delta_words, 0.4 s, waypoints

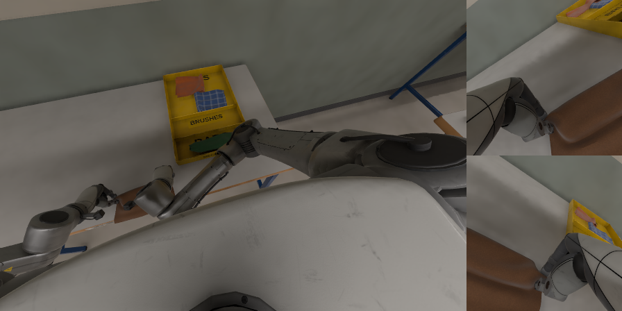R -273 639 180, -7 100 -2, -25 0 97, 0, tips 17 39 134, 18 54 135, 7 49 68, -11 46 60. L -473 640 115, 7 100 2, 38 0 -93, 0, tips 17 -41 135, 18 -54 135, 7 -48 68, -11 -47 60. Base. Camera 1463, 0 90 44, 100 0 0

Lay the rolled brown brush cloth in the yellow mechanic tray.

R left 4 up 3 away 11 cw 1t506543477i509460473m500500500r500500500 L left 4 up 3 away 14 cw 1 open 1t507455474i510542472m500500500r500500500 B500500500
